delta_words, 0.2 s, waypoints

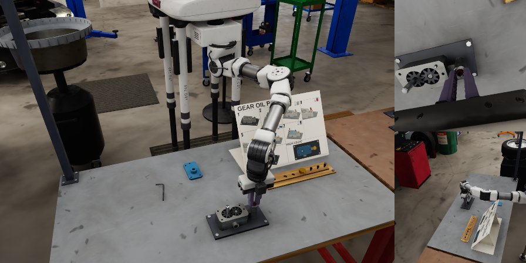R 175 790 736, 1 100 1, 96 -1 29, 15. Base. Camera 872, -2 55 83, 100 3 0

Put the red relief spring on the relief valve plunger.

R right 0 tipaway 0 open 21 B500500500
